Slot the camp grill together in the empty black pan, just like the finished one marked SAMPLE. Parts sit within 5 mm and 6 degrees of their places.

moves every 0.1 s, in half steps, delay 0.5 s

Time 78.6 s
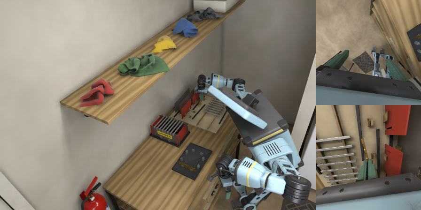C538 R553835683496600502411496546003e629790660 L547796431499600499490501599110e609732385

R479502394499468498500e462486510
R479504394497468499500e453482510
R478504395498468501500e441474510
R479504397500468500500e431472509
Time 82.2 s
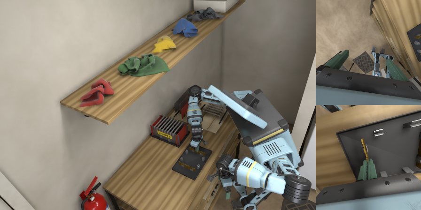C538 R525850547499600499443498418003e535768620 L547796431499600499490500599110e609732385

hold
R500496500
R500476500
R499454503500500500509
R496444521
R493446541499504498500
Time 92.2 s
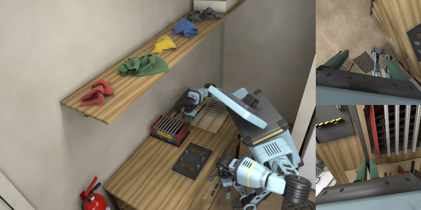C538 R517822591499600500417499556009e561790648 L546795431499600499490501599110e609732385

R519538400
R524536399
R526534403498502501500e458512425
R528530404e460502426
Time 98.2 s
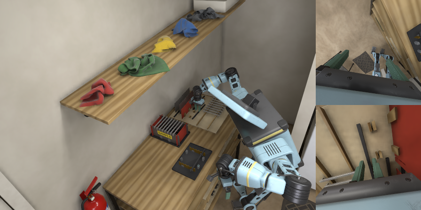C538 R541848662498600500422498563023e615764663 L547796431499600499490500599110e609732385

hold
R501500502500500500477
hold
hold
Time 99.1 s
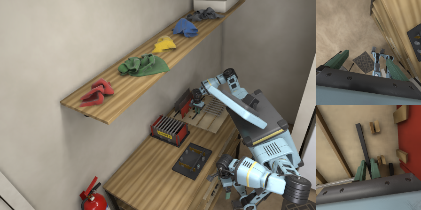C538 R541855661499600500421499562010e612766664 L547796431499600499490500599110e609732385

R492434482
R487430461
R480430440
R475436422500498500500
R472438415
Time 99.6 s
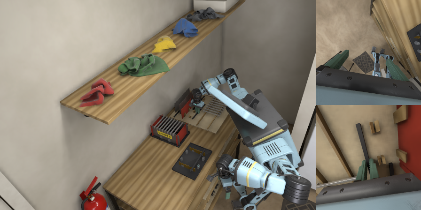C538 R541853661499600500421499562009e613766664 L546796431499600499490500599110e609732385

R472440415
R472448410
R469460405499498498500
R469478400
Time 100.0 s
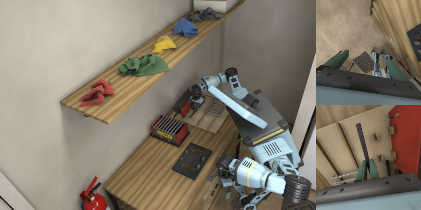C538 R538838653499600500422499562009e614765664 L547796431499600499490501599110e608732385

R468494399500498500500
R467500397
R467500397e398536466
R467502397e401530459
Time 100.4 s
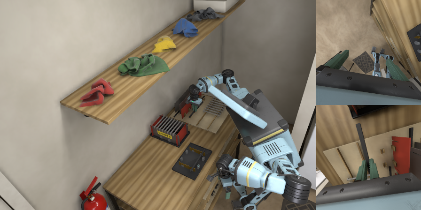C538 R532825634499600500421499561009e605769664 L547796431499600499490501599110e608732385

R467502397500498500500e400530449
R468512399e405528441
R468524399
R469530400498498501500
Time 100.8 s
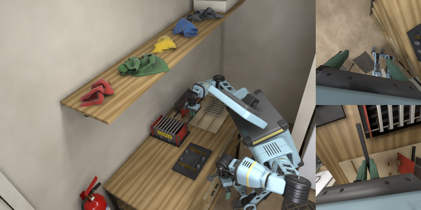C538 R525822612499600500420500560009e585778661 L547796431499600499490501599110e608732385

R470534402
R471536404
R470536402500498500500
R470538402
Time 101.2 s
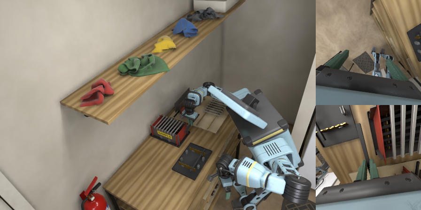C538 R517824586500600500420500560009e558786646 L547796431499600499490501599110e609732385

R471538404
R471536404
R472534410498498501500
R477526430
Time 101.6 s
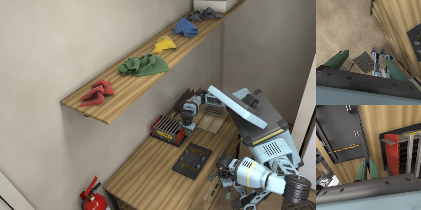C538 R510832564500600500419500559009e543793630 L547796431499600499490501599110e609732385

R485518453
R492510477
hold
R500498500
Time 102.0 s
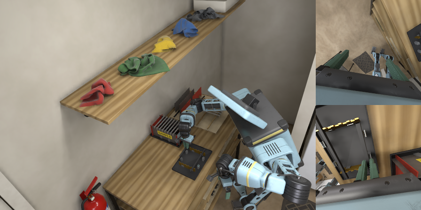C538 R504840543500600500419500558009e534798611 L547796431499600499490501599110e609732385

hold
R500498500
hold
R500504500
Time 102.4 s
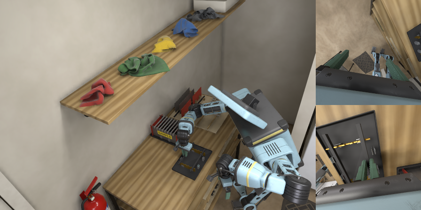C538 R501844534500600499418500558009e532800604 L547796431499600499490501599110e609732385

R500516500503500501500
R501524502
R500522500
R500514500
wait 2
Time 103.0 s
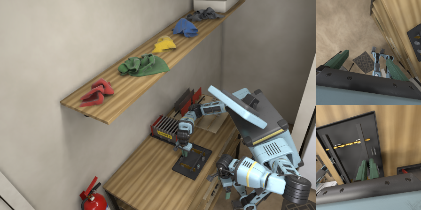C538 R501845534500600499418500558009e532800604 L547796431499600499490500599110e609732385

hold
R500502500500500500510
R500502500500500500506
hold
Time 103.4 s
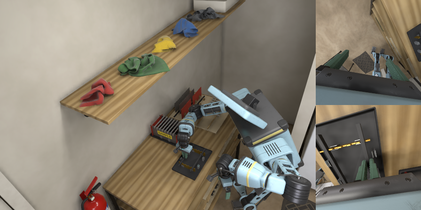C538 R501849534499600500418500558009e533802604 L547796431499600499490500599110e609732385

hold
R500496500
R500474500
R500452504500500500505
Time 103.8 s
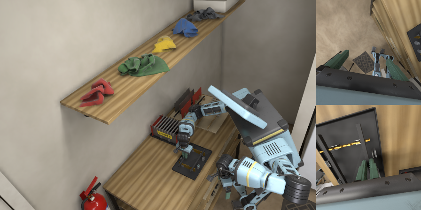C538 R501849534499600500418500558015e533802604 L547796431499600499490500599110e609732385

R501440522
R504440544e505464541
R508446571e513448568
R510450591e525452585
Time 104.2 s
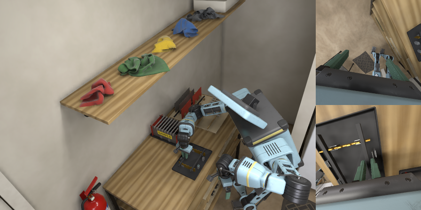C538 R501848534500600500418500558015e532801604 L547796431499600499490500599110e609732385

R510452600e537466585
R511456602
R510466603
R512478606
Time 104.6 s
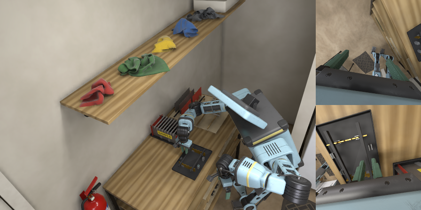C538 R501837539499600500418499558020e532796609 L547796431499600499490500599110e609732385

R511486609
R512494610
R512498610
R512498610
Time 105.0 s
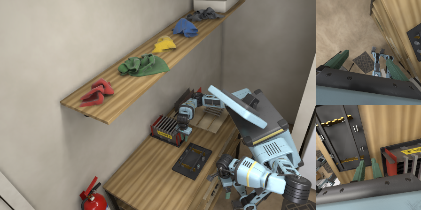C538 R504825563499600500418499558020e543786631 L547796431499600500490500599110e609732385

R511496609
R512496610
R513496608
R511496609
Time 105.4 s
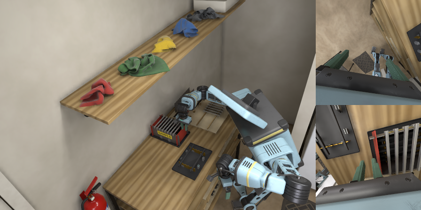C538 R506823584499600500418499558020e554784643 L547796431499600500490500599110e609732385

R512496610
R512496610
R511496609
R511498609
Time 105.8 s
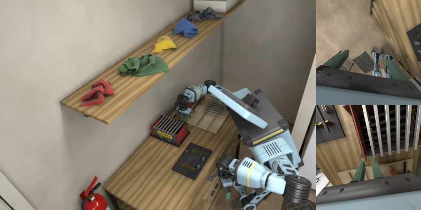C538 R509822611499600500418499558020e574780657 L547796431499600500490500599110e609732385

R511498609
R512496610
R512496610
R511498609
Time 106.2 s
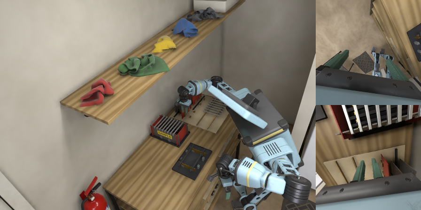C538 R512821633499600500418499558020e584777661 L547796431499600500490500599110e609732385

R510500607
R511504602
R509510580
R504512553
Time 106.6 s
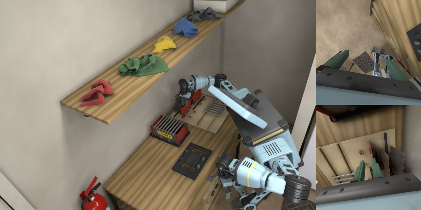C538 R515821660499600499418499558020e593774663 L547796431499600499490500599110e609732385

R500508525
hold
R500500500
hold
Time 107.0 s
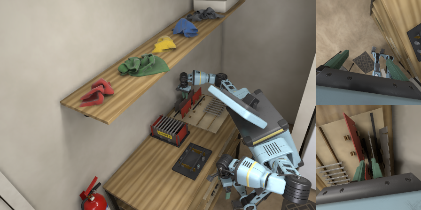C538 R517821681499600499418499558020e593774663 L547796431499600499490500599110e609732385

R500506500
R499528498
R501548497
R501554497498500501500
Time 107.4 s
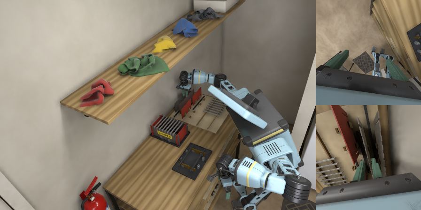C538 R518823688499600500418499558020e591775662 L547796431499600499490500599110e609732385

R501546497
R499526498
hold
hold
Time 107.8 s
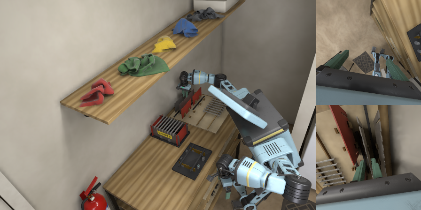C538 R518827688499600500418499558020e592775663 L547796431499600499490500599110e609732385

R500498500500500500480
hold
hold
hold
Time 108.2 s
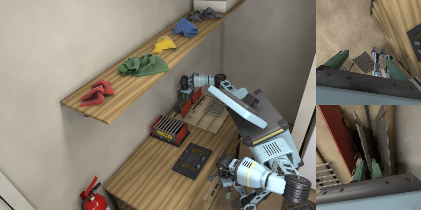C538 R517835687498600499418499558020e592776663 L547796431499600499490500599110e609732385

hold
hold
R500478500
R500454500
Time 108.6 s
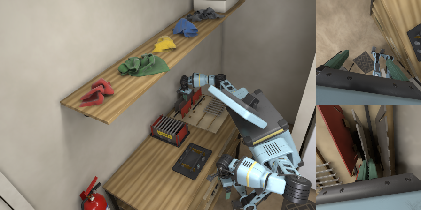C538 R517835687498600499418499558003e592776663 L547796431499600499490500599110e609732385

R500432500
R501420497
R500412484
R500408468
R501410449
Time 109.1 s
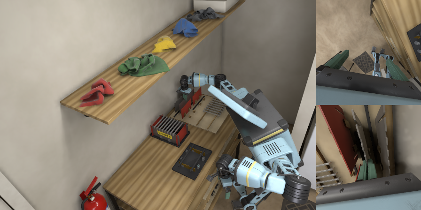C538 R517830688498600499418499558003e592776663 L546796431499600499490501599110e609732385

R501418433
R503444416
R503470404
R505488396
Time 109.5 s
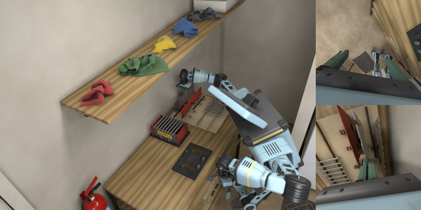C538 R518815685498600499418499558003e591774663 L547795431499600499490501599110e609732385

R505496391
R505500387
R504502385
R504504385e469506494
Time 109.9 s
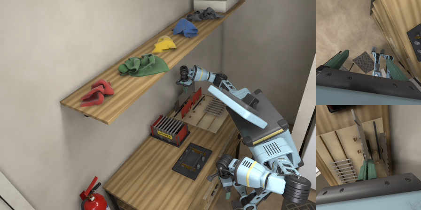C538 R518801669498600499418499558003e591773662 L547796431499600499490501599110e609732385

R504504385e461506492
R505502387e455506489
R507502386e444508481
R505500387e436510476
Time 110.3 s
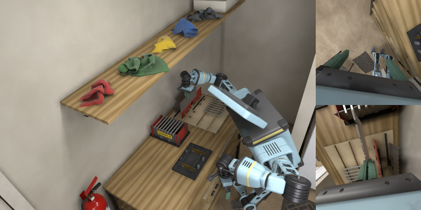C538 R519800643498600499419499558003e590774662 L547796431499600499490501599110e608732385

R504504385e427510468
R505508387e427510465
R505514387e426504459
R506518389e425502453
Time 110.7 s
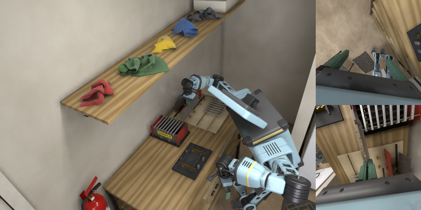C538 R520801618498600499419499558003e581775660 L547796431499600499490501599110e608732385

R506522389e429492451
R505524391e429490444
R505522391e427498436
R506524393e428506426
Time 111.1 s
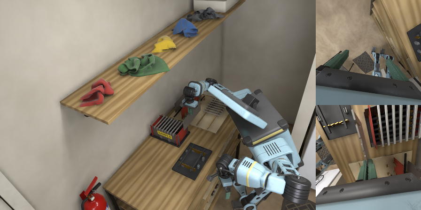C538 R521803597498600499419499558003e569777654 L546796431499600499490501599110e609732385

R505524391e432506421
R505522391499500498500e439488417
R505524391e445488414
R506522393e450496407
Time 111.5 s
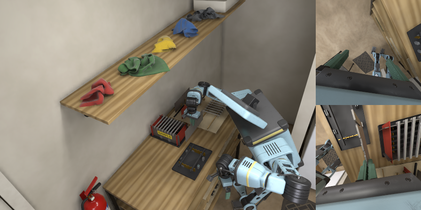C538 R522809573499600499418499558003e553776644 L547796431499600499490501599110e608732385

R506522393e456504401
R505522396e464508399
R504522401e471510404
R504520422e482510423
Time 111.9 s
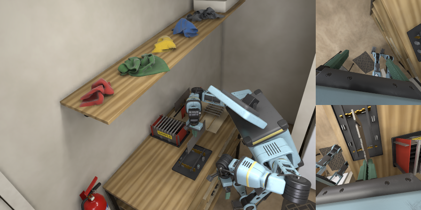C538 R523815546499600499419500558003e536776622 L546796431499600499490501599110e608732385

R503516448e491508448
R501508477e497502474
Re499500494
R500496500
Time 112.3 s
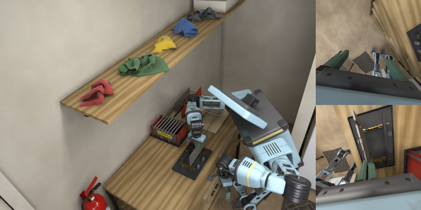C538 R524821523499600499419500558003e527778600 L546796431499600499490501599110e608732385

hold
R500496500
R502508499502498499500
R502518499503498498500
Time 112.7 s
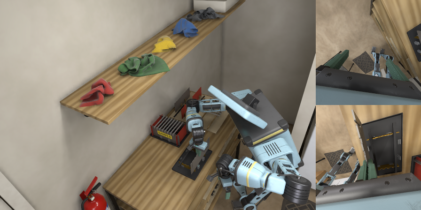C538 R524824515499600499419500558003e526779593 L546796431499600499490500599110e609732385

R503522501
R501520502
R500522500
R502526499
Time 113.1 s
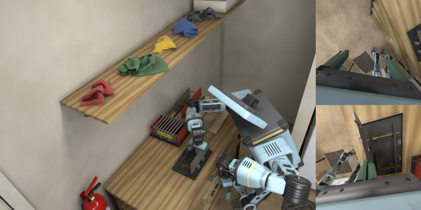C538 R524825515499600499418500557003e526779593 L547796431499600499490500599110e609732385

R502526499
R502522499
R501512502
hold
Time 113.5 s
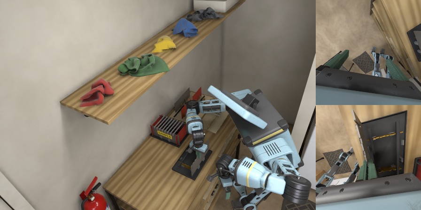C538 R524830515500600499418500557003e526782593 L547796431499600499490500599110e609732385

hold
R502502499500500500511
hold
hold
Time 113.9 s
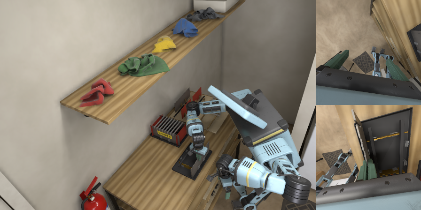C538 R524836515499600500418500557003e526785593 L546796431499600499490500599110e609732385

hold
R498488501
R498464501
R499442503
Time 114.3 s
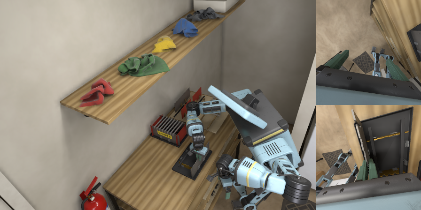C538 R524836515500600499418500557014e526786593 L547796431499600499490500599110e609732385

R501430506
R498440524500500500506
R495466551
R491486578
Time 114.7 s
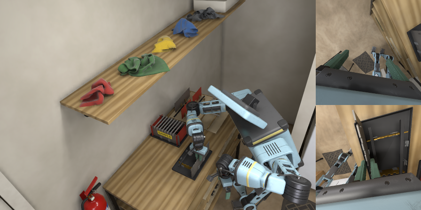C538 R524833515500600499418500557014e526784593 L547796431499600499490500599110e609732385

R491496597e527494593
R490500604
R491500606
R491500606
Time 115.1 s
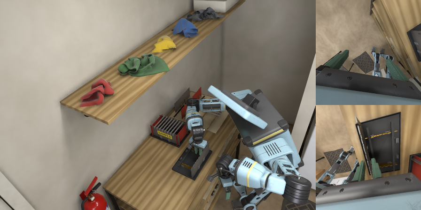C538 R524821521499600499418500557020e527778598 L547796431499600500490500599110e609732385

R490500604
R489500607
R488500605
R490500604
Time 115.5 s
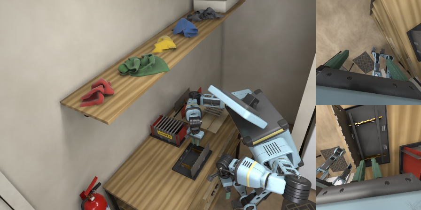C538 R522820541499600499418500557020e532777614 L547796431499600500490500599110e609732385

R491500606e570492564
R489500607e571490556
R490500604e572494551
R490498604e570494543
